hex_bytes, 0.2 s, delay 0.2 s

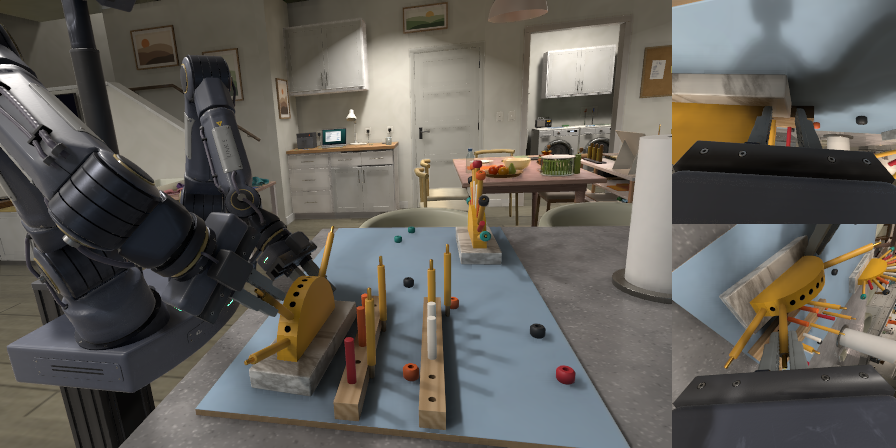R -98 215 478, 51 70 50, 45 -71 54, 11. L -45 306 702, 64 68 -35, 47 2 88, 30. Base. Camera 361, -2 25 97, 100 7 0

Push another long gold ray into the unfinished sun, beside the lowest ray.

7F38037DA7E6805806BA9800800800800800800BA9800800800
